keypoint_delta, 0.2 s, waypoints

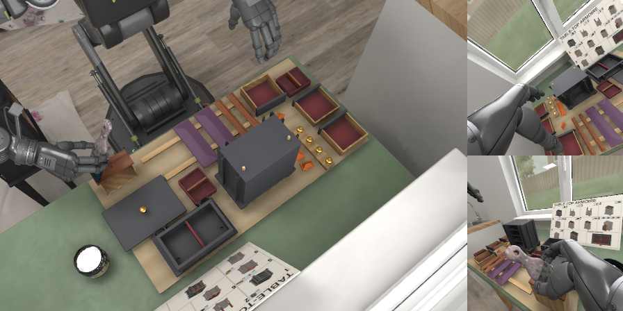R -328 928 446, 61 64 46, 71 -18 -68, 44, tips 15 16 124, 24 75 125, 6 75 125, -10 42 56, -22 41 51. L 38 740 637, 0 100 0, -59 0 81, 96, tips 15 12 123, 21 -106 124, 4 -106 125, -13 -107 122, -28 -104 102. Base. Camera 1887, 1 90 43, 100 -1 0

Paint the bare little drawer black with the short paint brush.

R500502500510497490489502510t501515498i500493499m500493498r500500500l500500500 L500500500500499500500499500 B500500500
